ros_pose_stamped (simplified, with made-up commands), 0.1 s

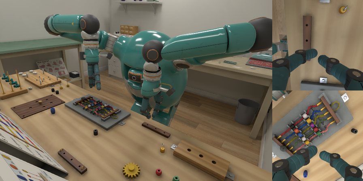R 420 -24 152, 6 7 -100, 57 82 9, 49, tips 0 -9 145, 12 104 128, -12 10 147. L 381 244 92, -7 0 -100, 100 0 -7, 48, tips 0 9 145, 12 -9 146, -12 -103 128. Base. Camera 851 517 434, -73 -54 -42, -60 80 4
right_pose: {position: {x: 0.4198, y: -0.0239, z: 0.1523}, orientation: {x: 0.301, y: 0.952, z: 0.043, w: 0.020}}
right_gripper: {position: 0.0489}
right_thumb: {thumb_x: 0.0000, thumb_y: -0.0091, thumb_z: 0.1454}
right_index: {index_x: 0.0115, index_y: 0.1036, index_z: 0.1283}
right_middle: {middle_x: -0.0115, middle_y: 0.0102, middle_z: 0.1469}
left_pose: {position: {x: 0.3810, y: 0.2436, z: 0.0924}, orientation: {x: -0.708, y: -0.706, z: 0.026, w: 0.022}}
left_gripper: {position: 0.0481}
left_thumb: {thumb_x: 0.0000, thumb_y: 0.0092, thumb_z: 0.1452}
left_index: {index_x: 0.0115, index_y: -0.0085, index_z: 0.1463}
left_middle: {middle_x: -0.0115, middle_y: -0.1034, middle_z: 0.1280}
base: {forward: 0.0000, left: 0.0000, turn_left: 0.000}

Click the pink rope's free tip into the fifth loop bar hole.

right_pose: {position: {x: 0.4125, y: -0.0723, z: 0.1523}, orientation: {x: 0.221, y: 0.974, z: 0.044, w: 0.016}}
right_thumb: {thumb_x: 0.0000, thumb_y: -0.0091, thumb_z: 0.1450}
right_index: {index_x: 0.0115, index_y: 0.1036, index_z: 0.1284}
right_middle: {middle_x: -0.0115, middle_y: 0.0110, middle_z: 0.1468}
left_pose: {position: {x: 0.3812, y: 0.2432, z: 0.0928}, orientation: {x: -0.708, y: -0.706, z: 0.025, w: 0.023}}
left_gripper: {position: 0.0484}
left_thumb: {thumb_x: 0.0000, thumb_y: 0.0091, thumb_z: 0.1452}
left_index: {index_x: 0.0115, index_y: -0.0084, index_z: 0.1463}
left_middle: {middle_x: -0.0115, middle_y: -0.1035, middle_z: 0.1279}
base: {forward: 0.0000, left: -0.0001, turn_left: 0.000}
